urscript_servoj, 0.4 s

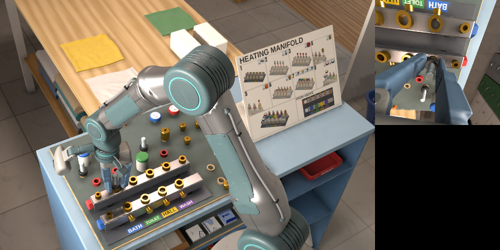R joints -24 28 114 1 39 34, 473 203 81, -1 1 -100, 18 98 0, 25. Torso joints 214. Base. Camera -330 502 1172, 59 -40 -70, -52 -85 5
servoj([-0.4218, 0.4836, 1.9916, 0.0184, 0.6738, 0.5880])
rq_move(184)
set_torso([0.214])
set_base([0.000, 0.000, 0.0000])

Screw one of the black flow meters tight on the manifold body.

servoj([-0.4031, 0.4902, 1.9774, 0.0066, 0.6775, 1.4693])
rq_move(203)
